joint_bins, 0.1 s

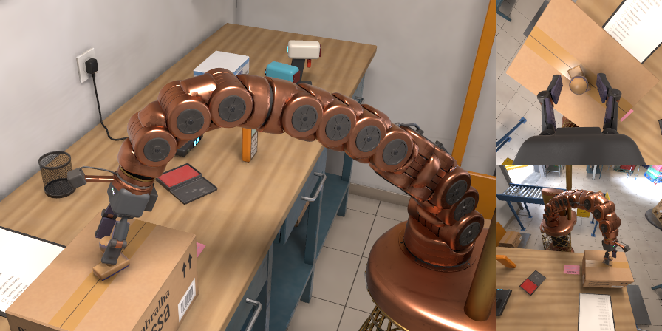R joints -51 17 6 5 -6 27 -2, 609 508 231, 32 30 -90, 68 -74 -1, 60. Torso joints 576. Camera 102 1140 910, 30 -78 -55, -93 -37 2

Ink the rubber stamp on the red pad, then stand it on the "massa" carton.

129 127 127 127 128 131 128 255 128
